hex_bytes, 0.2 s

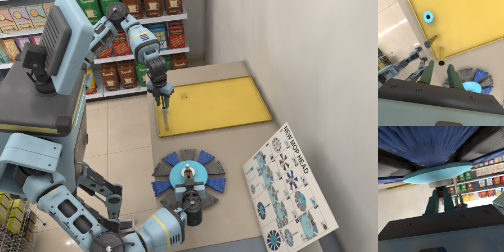R -55 1005 665, -9 33 94, -100 0 -9, 13. L -169 895 990, 0 100 0, 90 0 -43, 34. Base. Camera 1073, -4 73 69, 100 5 0

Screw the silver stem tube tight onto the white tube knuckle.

800800800800800800EF08127ED8048088007E7B1E800800800
